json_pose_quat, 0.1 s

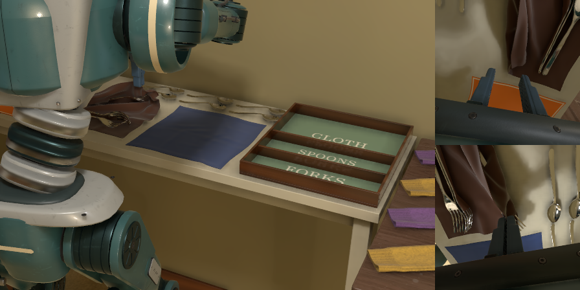R 509 -16 81, 0 -1 -100, 97 -25 0, 2. L 528 137 94, 9 -2 -100, -96 26 -9, 38. Base. Camera -992 -492 719, 87 16 -46, 18 -98 1
{"right": {"position": [0.509, -0.016, 0.081], "rotation": [0.004, 0.792, 0.610, -0.002], "gripper": 0.002}, "left": {"position": [0.528, 0.137, 0.094], "rotation": [0.031, -0.608, 0.793, -0.036], "gripper": 0.038}, "base": [0.000, 0.000, 0.000]}

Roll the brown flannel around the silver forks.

{"right": {"rotation": [0.004, 0.793, 0.609, -0.002], "gripper": 0.005}, "left": {"position": [0.509, 0.132, 0.076], "rotation": [0.058, -0.606, 0.790, -0.078], "gripper": 0.042}}
